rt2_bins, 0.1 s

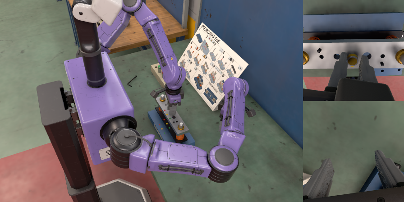R 540 -140 154, 0 0 -100, -81 -59 0, 72. L 357 23 151, -1 1 -100, -18 -98 0, 23. Base. Camera -37 -735 1077, 26 65 -71, 93 -37 -1

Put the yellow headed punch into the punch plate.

0 128 128 128 128 128 128 60 128 128 128 127 128 91 193 128 128 128
